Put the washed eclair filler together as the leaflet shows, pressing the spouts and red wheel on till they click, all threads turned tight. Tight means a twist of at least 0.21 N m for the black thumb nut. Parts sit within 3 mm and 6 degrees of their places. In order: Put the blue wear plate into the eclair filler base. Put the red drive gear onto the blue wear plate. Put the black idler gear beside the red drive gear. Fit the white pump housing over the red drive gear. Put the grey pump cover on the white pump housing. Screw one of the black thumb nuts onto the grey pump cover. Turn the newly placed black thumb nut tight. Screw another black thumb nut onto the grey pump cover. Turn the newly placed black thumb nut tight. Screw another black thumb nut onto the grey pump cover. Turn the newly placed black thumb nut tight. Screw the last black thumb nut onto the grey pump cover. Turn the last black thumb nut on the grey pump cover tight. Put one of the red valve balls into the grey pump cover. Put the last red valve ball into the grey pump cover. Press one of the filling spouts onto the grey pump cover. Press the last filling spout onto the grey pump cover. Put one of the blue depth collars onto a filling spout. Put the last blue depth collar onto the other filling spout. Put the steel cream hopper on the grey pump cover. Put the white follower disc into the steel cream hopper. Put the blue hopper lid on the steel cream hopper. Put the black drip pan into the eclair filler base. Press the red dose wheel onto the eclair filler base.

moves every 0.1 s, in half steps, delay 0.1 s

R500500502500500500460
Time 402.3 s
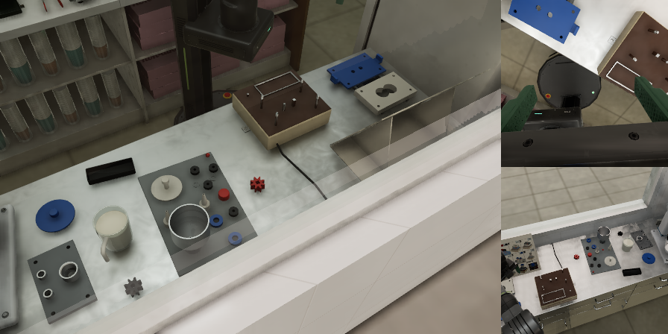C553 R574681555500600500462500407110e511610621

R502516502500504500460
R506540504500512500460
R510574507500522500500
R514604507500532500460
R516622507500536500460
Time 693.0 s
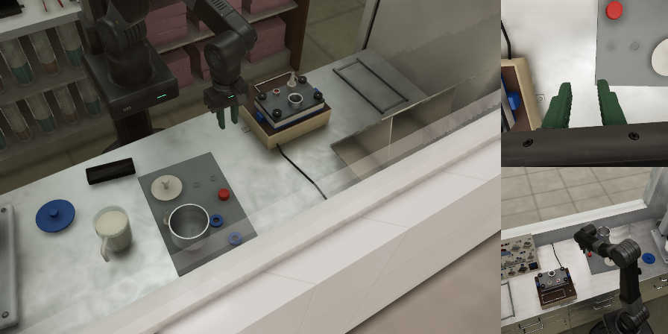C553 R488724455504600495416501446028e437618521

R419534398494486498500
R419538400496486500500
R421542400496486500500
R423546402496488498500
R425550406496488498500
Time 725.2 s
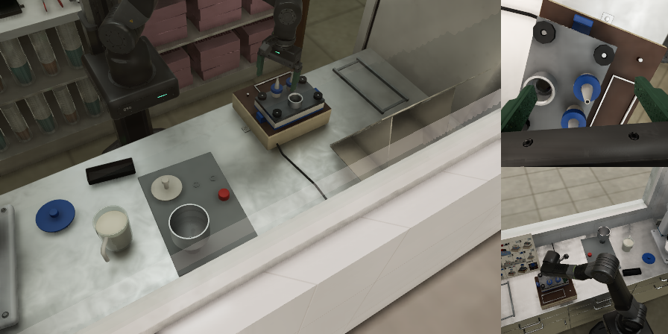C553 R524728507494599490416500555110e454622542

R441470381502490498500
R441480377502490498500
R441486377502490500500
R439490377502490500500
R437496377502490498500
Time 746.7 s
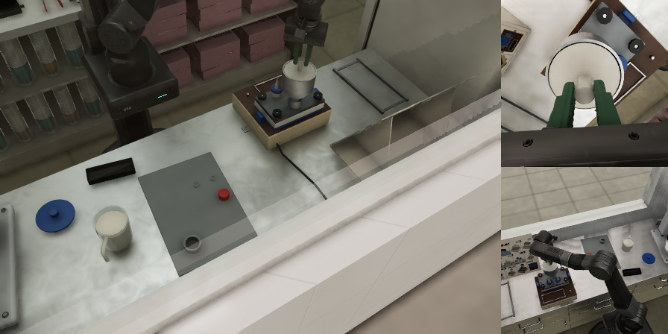C553 R541706503500600500403500524020e458625539

R498510502
R496510502
R496508500
R498508500
R498508500
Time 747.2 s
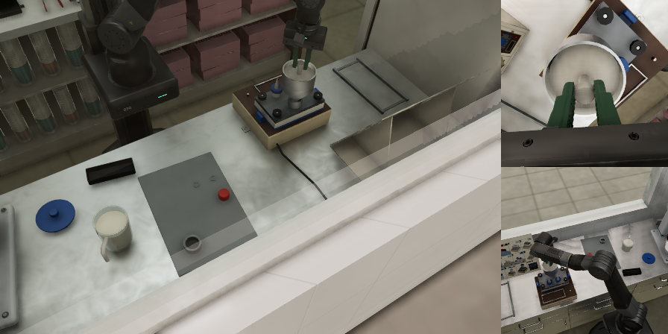C553 R541709503500600500403500524020e459625538

R498508502
R496508502
R496510502
R496510500
R498508500
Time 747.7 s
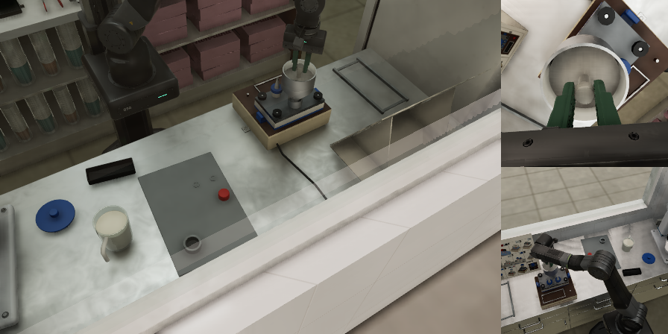C553 R541712503500600500403500524020e460625538

R498508500
R498510502
R496510502
R496508500
R498508500
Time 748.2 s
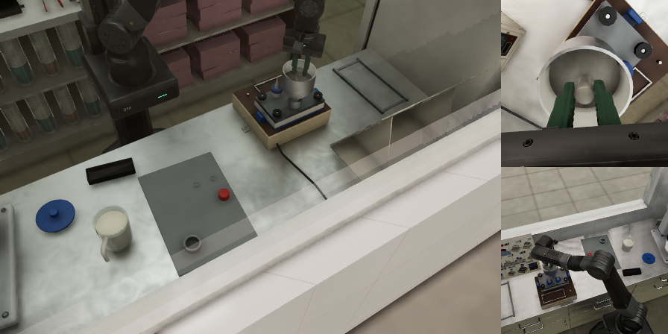C553 R541715503500600500403500524020e460626538

R498510500
R496510502
R496510502
R498506502
R498504500
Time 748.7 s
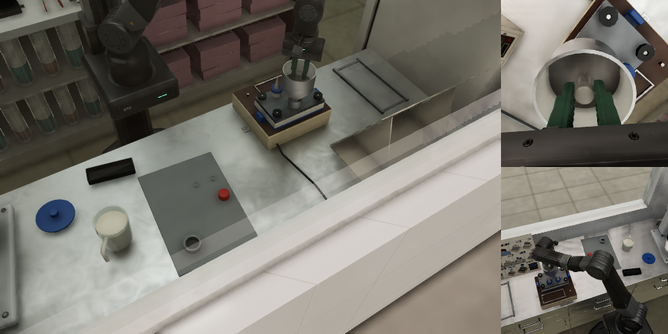C553 R541719503500600500403500524020e461627538

R498504500
R496504500
hold
R498498500
hold
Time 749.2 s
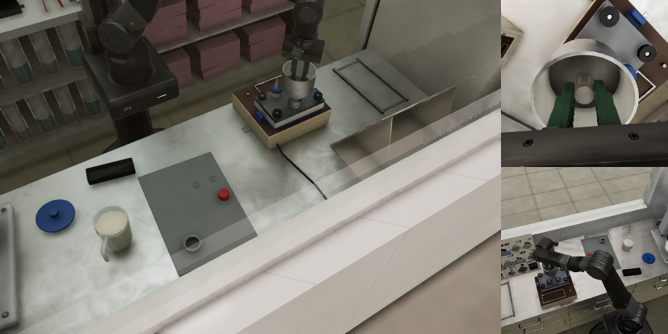C553 R541720503500600500403500524020e462627538

hold
hold
hold
hold
R498498502500500500517
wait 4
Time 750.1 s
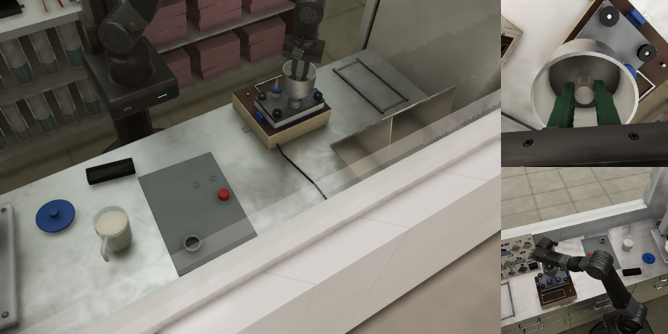C553 R541720503500600500403499524028e462627538

R496498500
R496486500
R496460500
R490440497
R475434488
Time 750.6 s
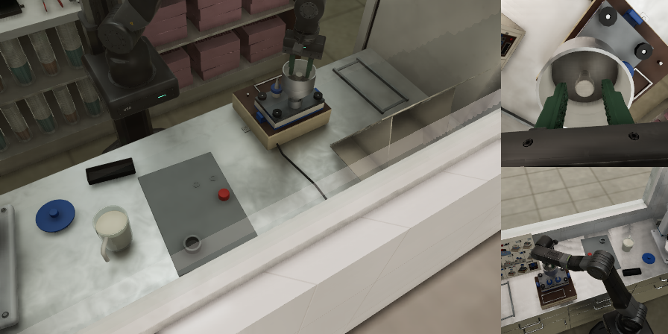C553 R541714503500600500403500524037e461626538

R448440474
R411458455
R386476441
R378490437
R378500437
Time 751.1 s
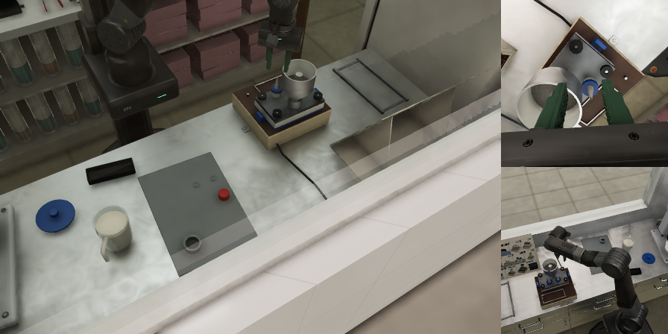C553 R520703492500600500403500524037e446618537

R378506437
R376510435
R376512435498498500500
R376516435
R378518435
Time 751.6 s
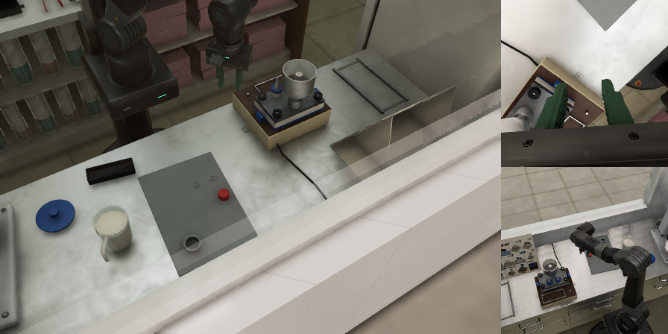C553 R491705476501600500403501523037e428612535

R378522435
R378522437
R380524437
R380528435
R380530435
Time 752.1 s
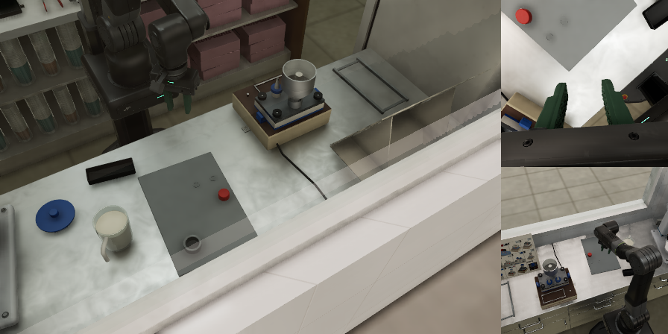C553 R455712457501600500403501523037e418611532

R380532435
R380532435
R380534437
R382538437
R384542437
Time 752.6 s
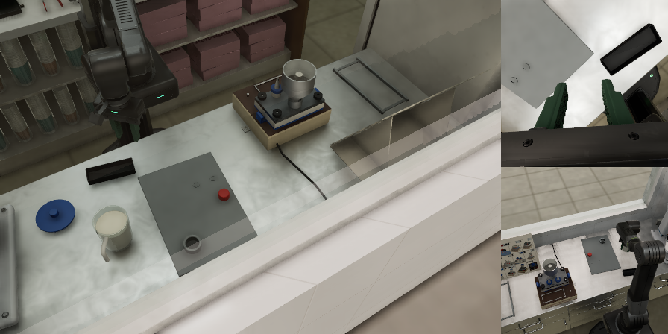C553 R426720441501600500403501523037e414613520

R384544437
R384548437
R386552439
R390558440
R394566444
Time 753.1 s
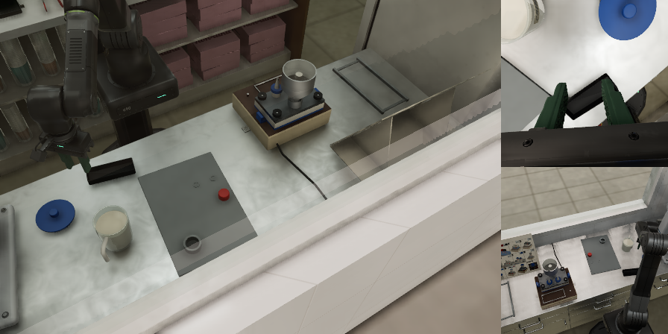C553 R392734423501600500403501523037e405621500

R402576449
R419578458
R448574472
R475556486
R492528495
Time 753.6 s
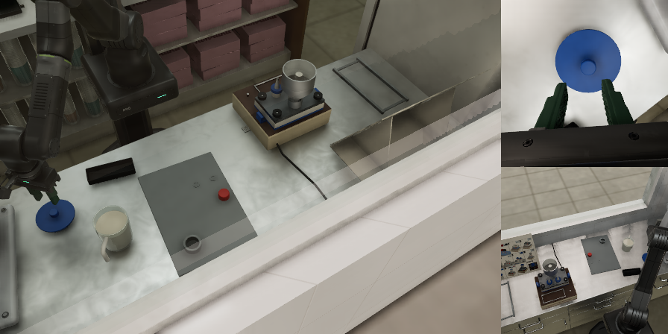C553 R371752412501600500403501523037e395635481

hold
hold
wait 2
R502498504
R504498504
hold
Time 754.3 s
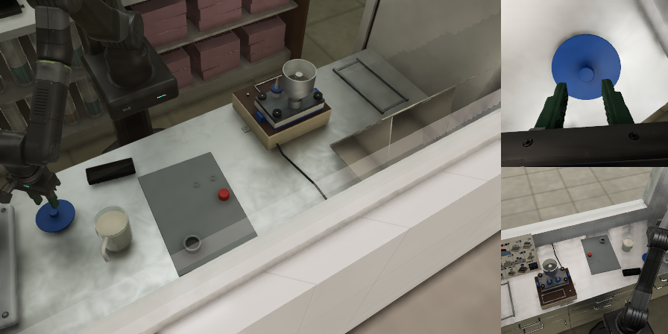C553 R370755411500600500403500523037e394637478

hold
hold
R498516506
R495536508
R498552506
R500556504
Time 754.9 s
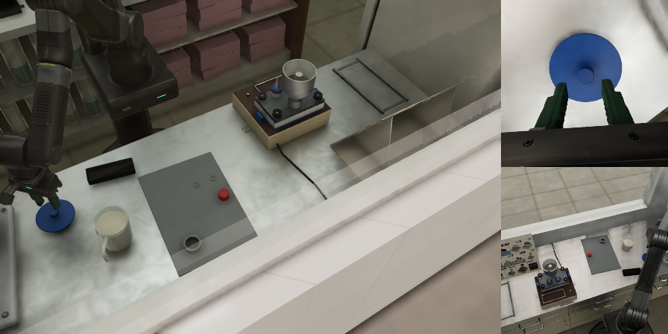C553 R370758412500600500403500523037e394639477

R502546502
R502530502
R502514502
hold
R500498502
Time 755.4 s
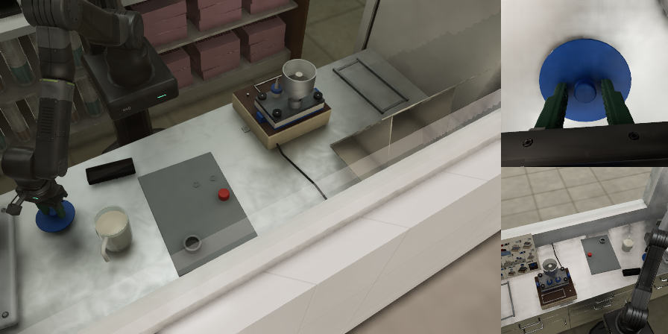C553 R370770412500600500403500523037e393644472

hold
R500498504500500500463
hold
hold
hold
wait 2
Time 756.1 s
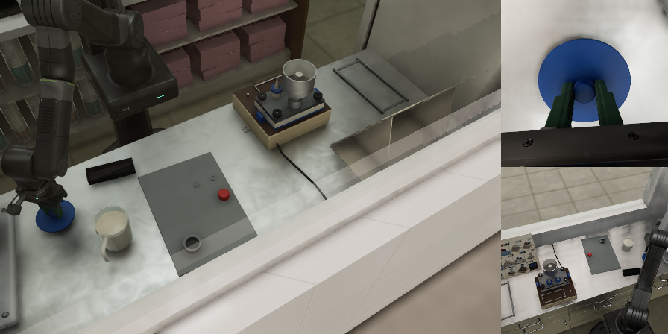C553 R370770412500600500403500523023e393644472

R500494502
R502470502
R506442502
R521410512
R540392523
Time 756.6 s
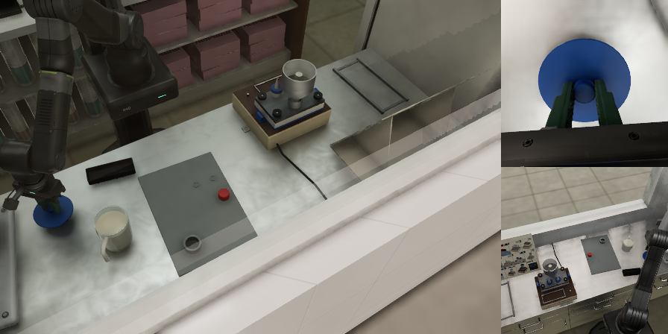C553 R371762412500600500403500523022e394641475

R563390537
R583402546502500500500
R595414551
R600422554
R606430558
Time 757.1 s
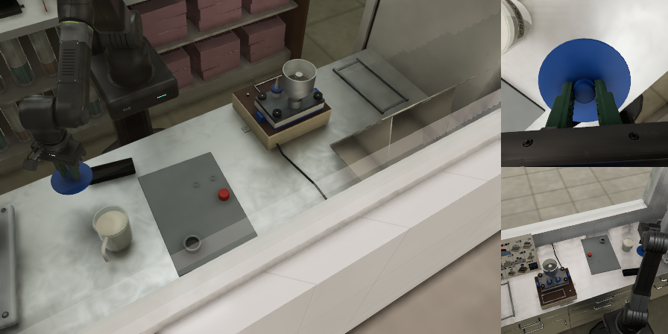C553 R391735423500600500403500523022e403624495

R610438560
R612444560
R612446560
R614450563
R616454563
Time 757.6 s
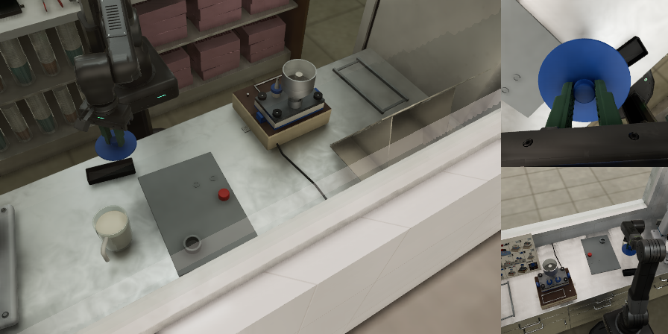C553 R418721437500600500403500523022e412614516

R618458563
R618460563
R618462563
R620466563
R620468563
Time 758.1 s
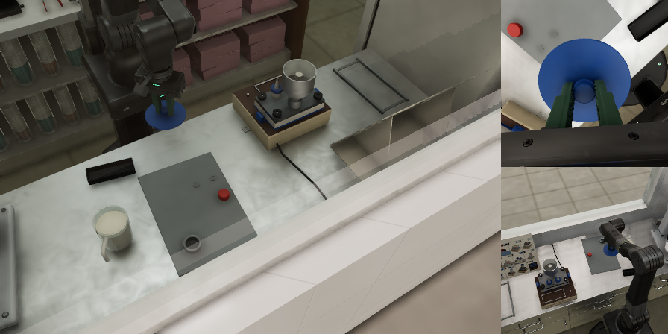C553 R453708455499600500403499523022e417611531

R620470563
R622472563
R622476565
R622480565
R622482563
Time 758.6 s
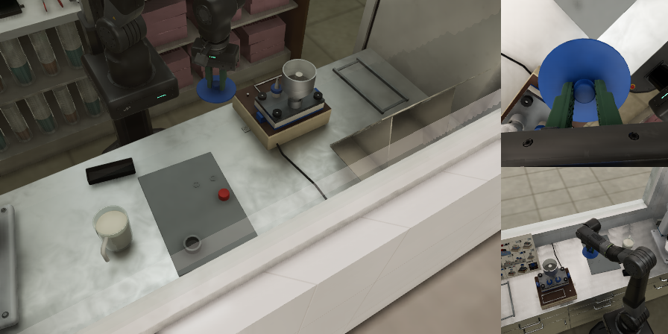C553 R485701473499600500403499523022e424611535

R622484563
R622488565
R622492565
R622498565
R622508563
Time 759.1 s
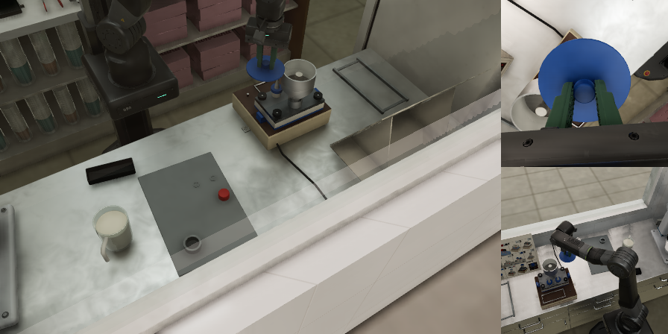C553 R518697490500600500403500523022e439616537

R614520561
R587534546
R554542530
R523528512
R506510504
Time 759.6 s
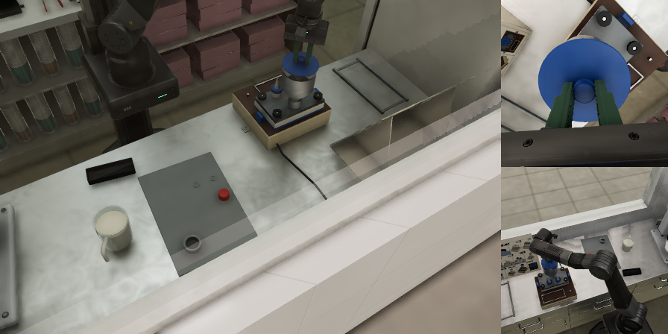C553 R541704502499600500403499523022e458624538

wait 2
R498498500
hold
R496498500
R494498498
R494496500
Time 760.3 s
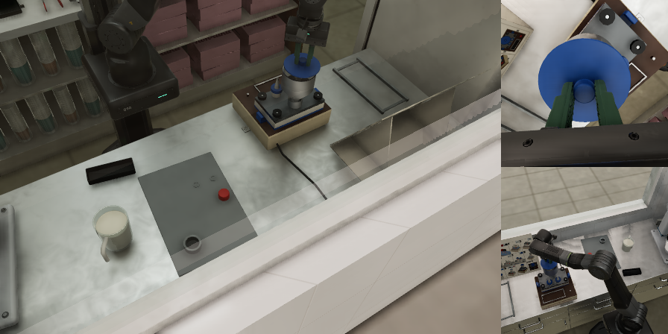C553 R542705502500600500403500523022e459625538

hold
hold
hold
R496500502
R496504504
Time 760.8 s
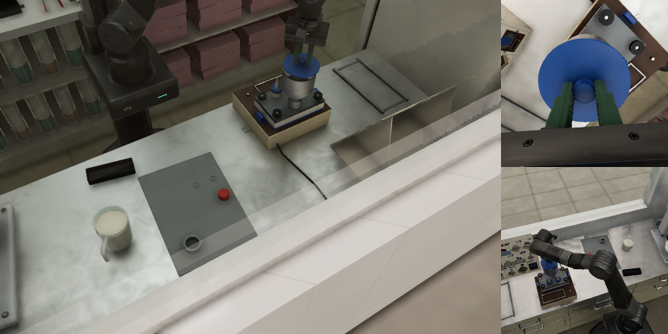C553 R541705502500600500403500523022e459625538

R496508506
R496508506
R496508504
R496508502
R498508502
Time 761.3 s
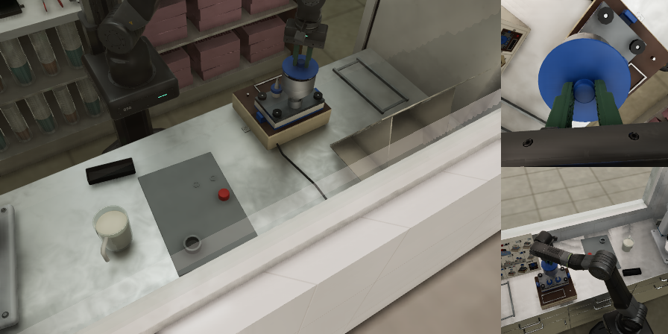C553 R541707503500600500403500523022e459625539

R498508502
R498508502
R496506500
R496504500
R498504500
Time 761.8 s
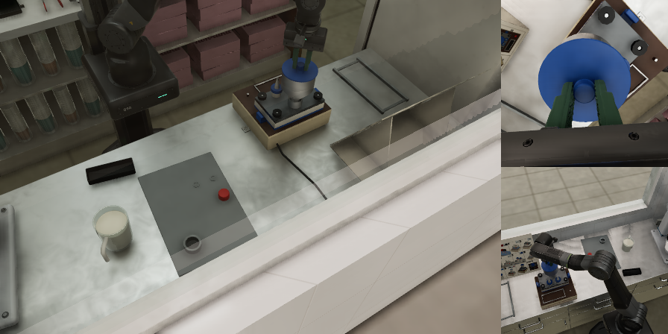C553 R541710503500600500403500523022e459625538

hold
R498498500
hold
hold
R496498502
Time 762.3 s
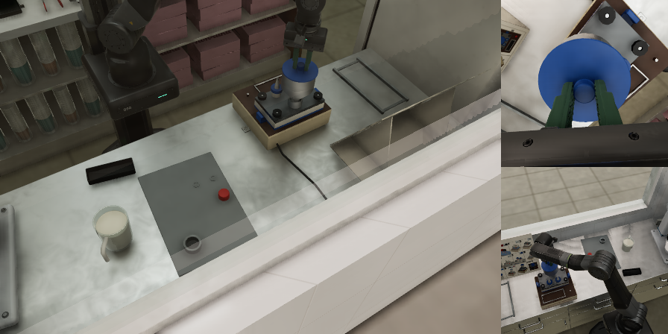C553 R541710503500600500403500523022e459625538

hold
hold
R496498500500500500512
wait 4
R498498502
R498492502
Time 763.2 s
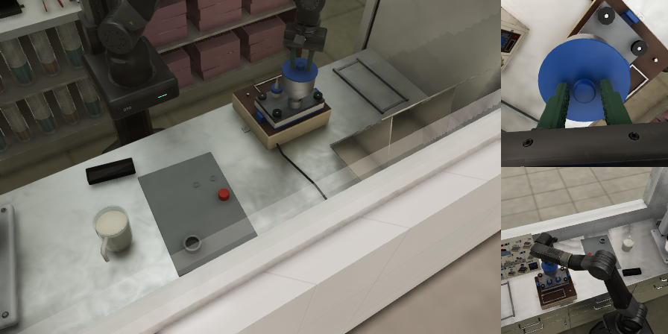C553 R541710503500600500403500523034e459625538

R498470502
R494446500
R478434494500504500500
R457440487500510500500
R420462476500516500500
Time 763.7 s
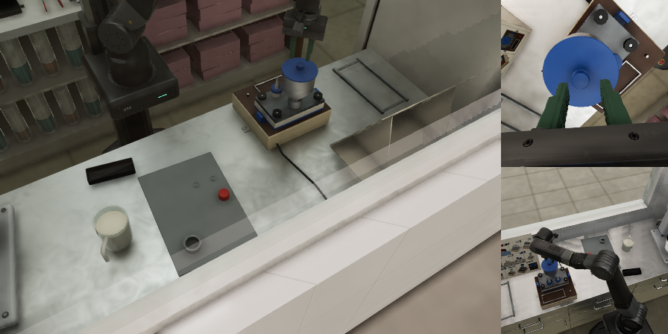C553 R538699502500600500403500525034e456623539

R388490466500522500500
R373508461500526500500
R371520460500528500500
R373530461500526500500
R375536461500526502500
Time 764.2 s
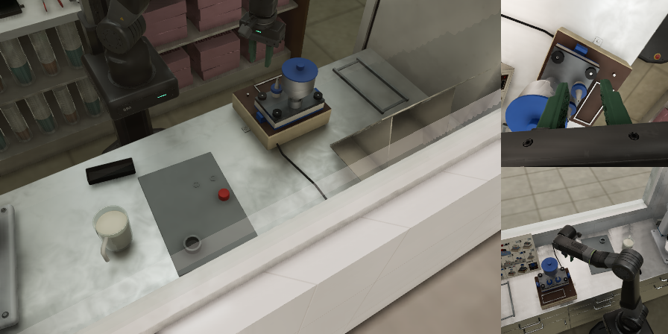C553 R508699492501600501411501546034e435614539

R375538461500526502500
R377540461500526502500
R377544461498526502500
R379548461498524502500
R381548461500524500500
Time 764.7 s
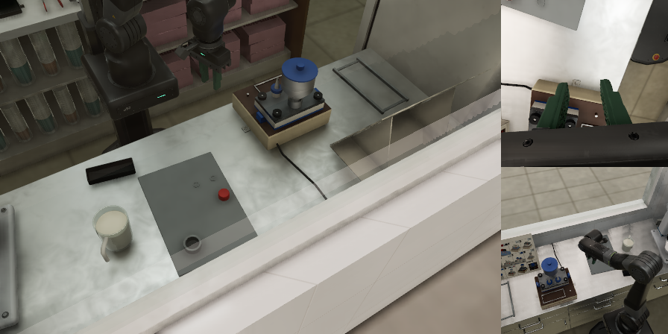C553 R474711482500600500425500566034e418610541

R381550461500526500500
R381554461498526502500
R382558463498524502500
R384560463500524502500
R387562462500524502500
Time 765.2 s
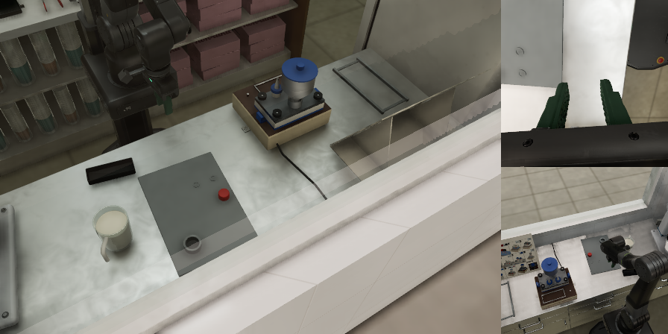C553 R442726472501600500443500582034e413609539

R389568462498522502500
R392572464498522502500
R398578466500522502500
R410582469500518502500
R435578477498512502500
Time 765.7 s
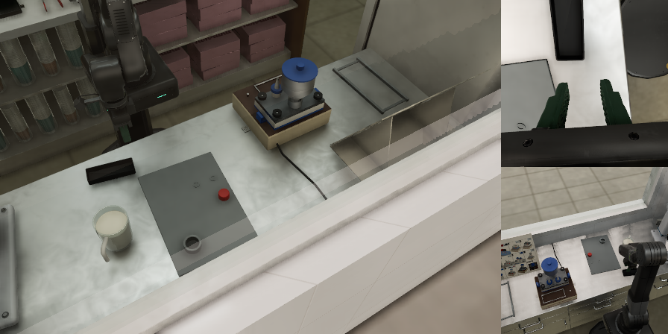C553 R413745462501600501461500592034e412613521

R463562487498508502500
R484534495
hold
R500500502
hold
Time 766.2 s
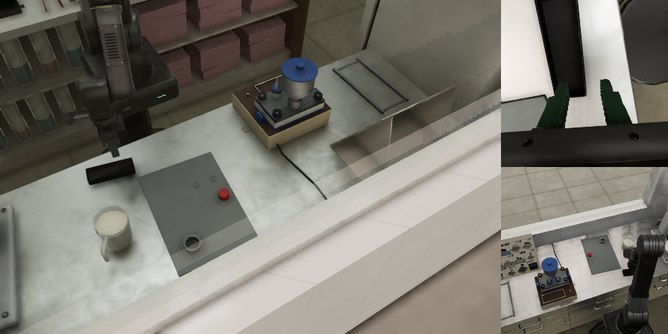C553 R406756460501600500466500594034e412618507

hold
hold
R504500502
hold
hold
R500500502500500500488
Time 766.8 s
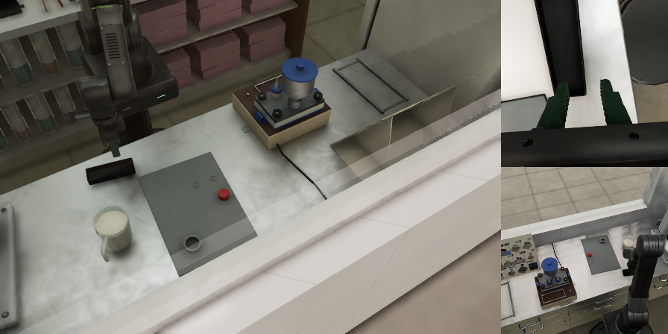C553 R406757460500600500466500594034e412618507

hold
hold
hold
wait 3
R502510500
R502528498
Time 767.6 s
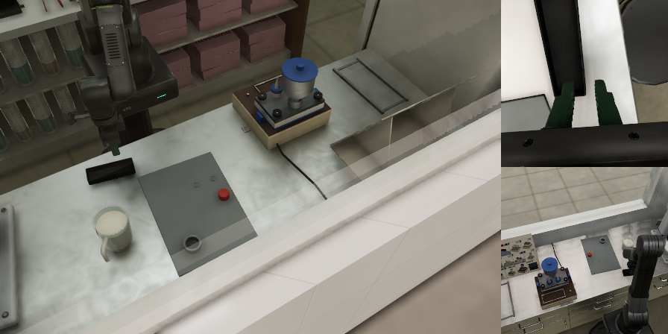C553 R406757460500600500466500594022e412618507

R500546498
R500556500
R500552502
R500540502
R500522502
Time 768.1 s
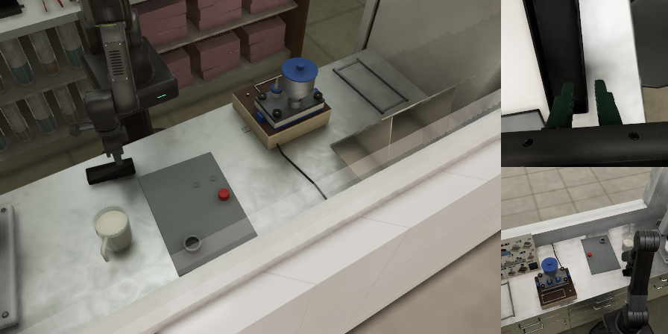C553 R406768459500600500466500594022e415625495

hold
hold
hold
hold
R500500502500500502478
hold
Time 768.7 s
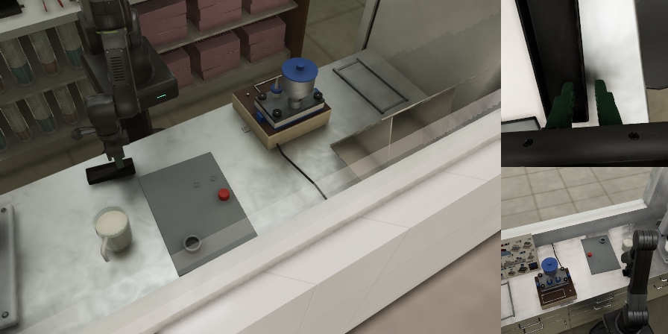C553 R406771459500600500466500594022e415627492

hold
hold
hold
hold
R500492502
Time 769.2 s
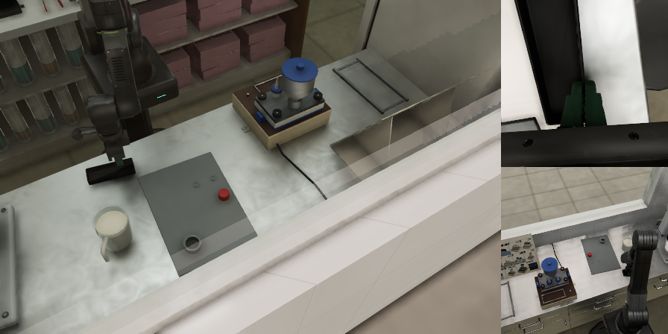C553 R406772459499600500466500594002e416627492

R502470502
R505444508
R522420534500498500500
R539412563500496500500
R556422584500496500500
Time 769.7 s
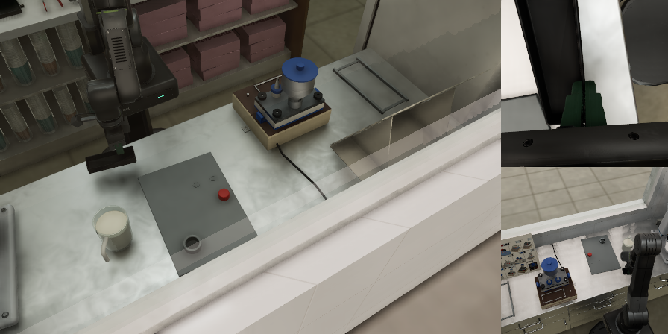C553 R410758464499600500465500594002e415620504

R567438595500496498500
R575450600502494498500
R581460602502494500500
R587468601502496500500
R593472597502496498500
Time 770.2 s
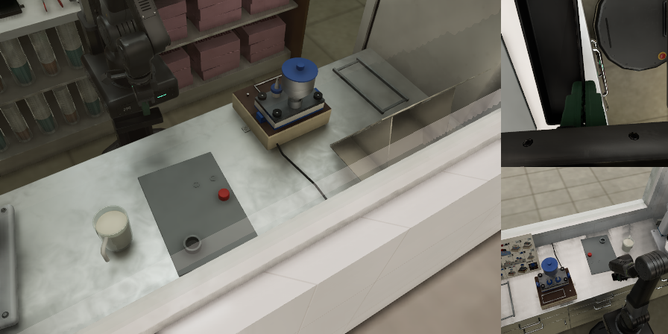C553 R427744487499600499461500592002e412609538

R598476591502494496500
R602480588502494498500
R608484582502494498500
R613488578
R617492573502496498500
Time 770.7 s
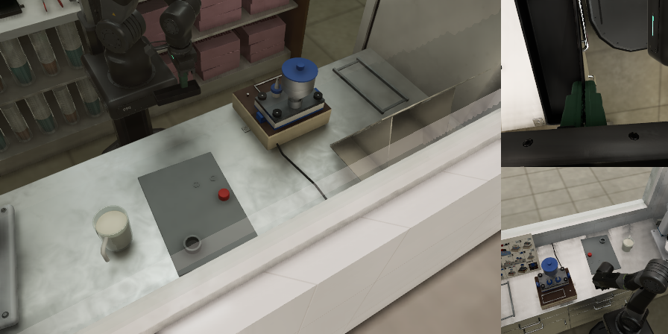C553 R453738512499600499456500590002e408608549

R619494567502494498500
R622498563502494498500
R626500559502496498500
R628504554502496500500
R629508550502496500500
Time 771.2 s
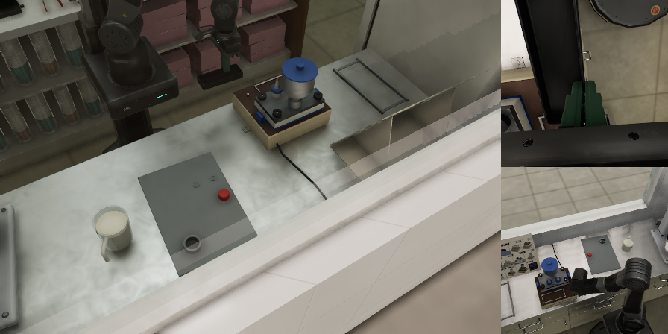C553 R489736531499600500452500588002e426611550

R629514546502496498500
R627520541500496498500
R626530537500496498500
R616540533500496498500
R585548522
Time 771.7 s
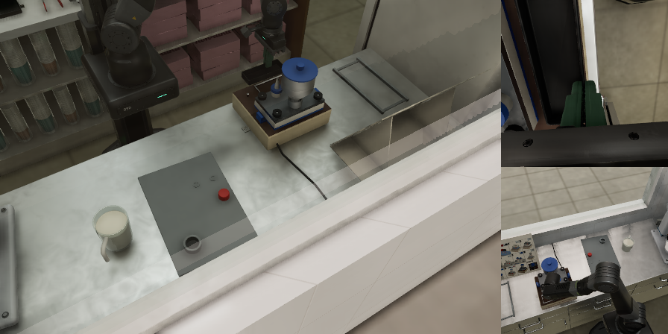C553 R523742543499600500449500586002e452620554

R549548514502498498500
R522530506
hold
hold
hold
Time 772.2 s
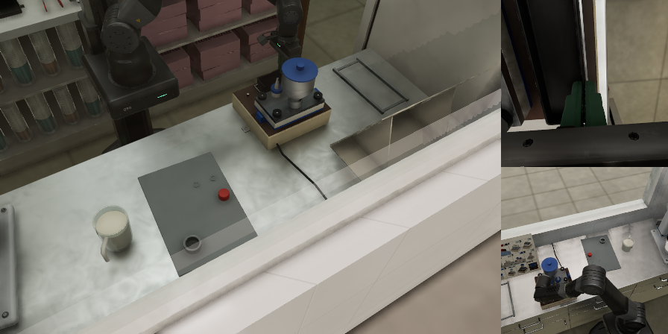C553 R533750545500600501448499585002e465628556

hold
hold
hold
R496498500
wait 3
R498502498
R498506496
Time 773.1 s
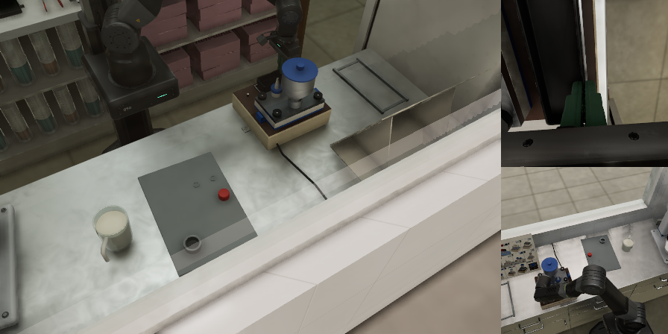C553 R532750545500600501448499585002e465628556

R498508494
R498508496
R498510498
R498510500
R498508500
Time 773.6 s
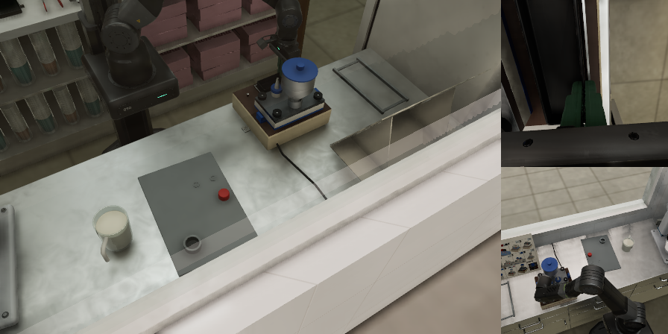C553 R533752544499600501448499585002e467630556

R498506500
R498506500
R498504500
hold
R498498500500500500500
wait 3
